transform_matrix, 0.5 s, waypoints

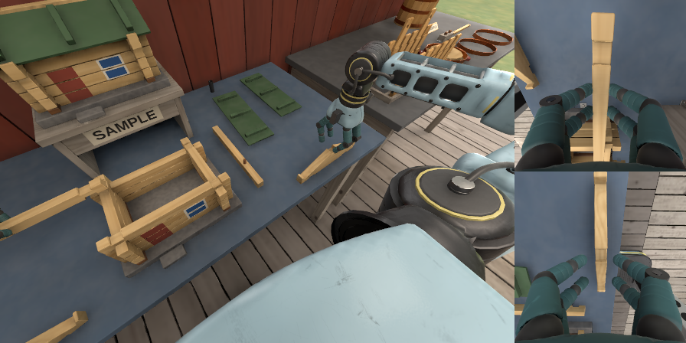R 323 -461 911, 0 1 -100, -100 -4 0, 34, tips 19 -25 131, 19 25 131, -19 25 131, -19 -26 131. L 519 307 946, 1 -7 -100, 100 0 1, 15, tips 19 16 129, 19 -15 130, -19 -16 130, -19 16 129. Base. Camera 112 -42 1336, 48 -33 -81, -57 -82 0
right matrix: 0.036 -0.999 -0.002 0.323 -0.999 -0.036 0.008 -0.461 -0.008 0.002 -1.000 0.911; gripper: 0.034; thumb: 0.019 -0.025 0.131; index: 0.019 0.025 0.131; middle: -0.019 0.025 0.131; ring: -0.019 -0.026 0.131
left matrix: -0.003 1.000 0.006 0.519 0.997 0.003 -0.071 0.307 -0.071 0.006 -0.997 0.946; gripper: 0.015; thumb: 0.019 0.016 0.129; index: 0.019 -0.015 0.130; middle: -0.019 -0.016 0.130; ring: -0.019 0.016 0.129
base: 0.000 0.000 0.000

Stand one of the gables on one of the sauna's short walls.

right matrix: 0.035 -0.999 -0.001 0.321 -0.999 -0.035 0.001 -0.473 -0.001 0.001 -1.000 0.893; index: 0.019 0.026 0.131; ring: -0.019 -0.025 0.131
left matrix: -0.012 1.000 -0.001 0.541 1.000 0.012 -0.023 0.094 -0.023 -0.001 -1.000 0.991; gripper: 0.000; thumb: 0.019 -0.008 0.117; index: 0.019 0.024 0.103; middle: -0.019 0.023 0.103; ring: -0.019 -0.021 0.106
